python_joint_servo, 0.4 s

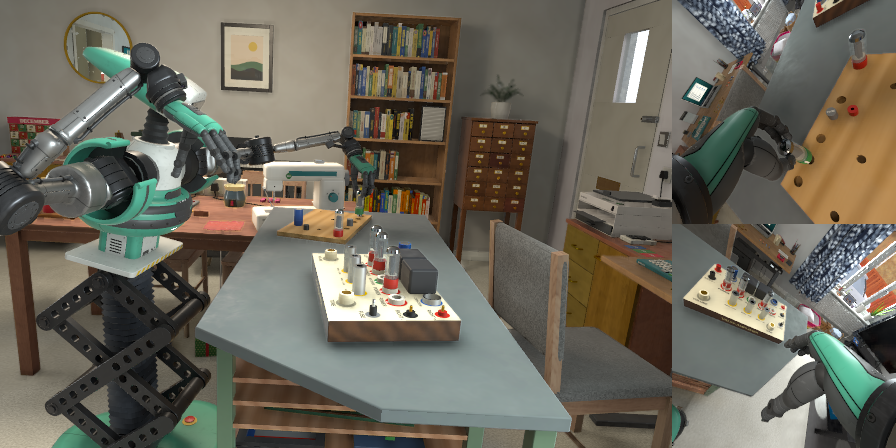R joints 137 91 -72 128 -79 104 -142, 344 -328 286, 1 0 -100, 100 0 1, 96, tips 15 -12 123, 21 106 124, 4 106 125, -13 107 122, -28 104 102. L joints 104 67 -79 45 113 -83 -61, 559 552 113, 0 -1 -100, -77 64 0, 21, tips 15 -29 124, 24 -65 125, 6 -65 125, -9 -40 60, -21 -40 55. Torso joints 198. Base. Camera 723 -1216 433, -13 96 -24, 99 15 5
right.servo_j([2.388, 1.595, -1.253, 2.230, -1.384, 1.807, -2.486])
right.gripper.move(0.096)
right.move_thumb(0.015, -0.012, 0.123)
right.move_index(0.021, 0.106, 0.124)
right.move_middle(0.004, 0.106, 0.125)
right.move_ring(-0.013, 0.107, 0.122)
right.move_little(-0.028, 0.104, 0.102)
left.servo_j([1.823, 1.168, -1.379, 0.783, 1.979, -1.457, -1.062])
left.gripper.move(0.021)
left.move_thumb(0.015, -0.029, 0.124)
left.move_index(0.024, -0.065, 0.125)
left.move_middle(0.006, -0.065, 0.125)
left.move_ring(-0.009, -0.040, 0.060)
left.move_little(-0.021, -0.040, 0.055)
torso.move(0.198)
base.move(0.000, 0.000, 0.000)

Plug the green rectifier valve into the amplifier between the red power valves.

left.servo_j([1.892, 1.216, -1.353, 1.095, 1.863, -1.396, -0.666])
left.gripper.move(0.006)
left.move_thumb(0.018, -0.051, 0.117)
left.move_index(0.022, -0.054, 0.122)
left.move_middle(0.006, -0.056, 0.122)
left.move_ring(-0.010, -0.041, 0.057)
left.move_little(-0.021, -0.041, 0.052)
